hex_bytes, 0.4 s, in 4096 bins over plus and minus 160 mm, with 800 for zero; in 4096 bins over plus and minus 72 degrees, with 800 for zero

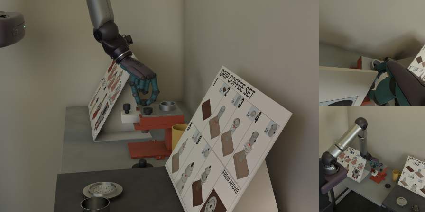R -52 397 1458, 0 100 0, 93 0 -36, 20, tips 12 30 124, 24 64 125, 6 66 125, -10 43 56, -22 42 51. Base. Camera 509, 0 28 96, 100 1 0

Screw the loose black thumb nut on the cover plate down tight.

80A802802802801575B5C7ED77F81680A85A80E7FF859810800800800800800800800800800
